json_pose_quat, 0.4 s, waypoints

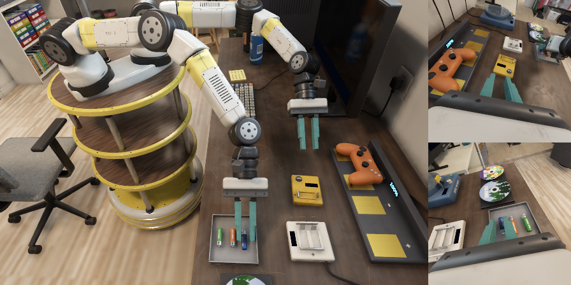R 859 -99 34, 54 -54 -65, -71 -71 0, 21. L 809 234 83, 55 -53 -64, -69 -72 0, 26. Camera 1066 -326 648, -58 44 -68, 66 75 -7
{"right": {"position": [0.859, -0.099, 0.034], "rotation": [0.162, 0.839, -0.345, 0.388], "gripper": 0.021}, "left": {"position": [0.809, 0.234, 0.083], "rotation": [0.157, 0.841, -0.337, 0.393], "gripper": 0.026}}

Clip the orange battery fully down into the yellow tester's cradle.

{"right": {"position": [0.844, -0.101, 0.069], "rotation": [0.132, 0.864, -0.278, 0.400], "gripper": 0.040}, "left": {"position": [0.808, 0.206, 0.082], "rotation": [0.156, 0.841, -0.337, 0.393], "gripper": 0.030}}
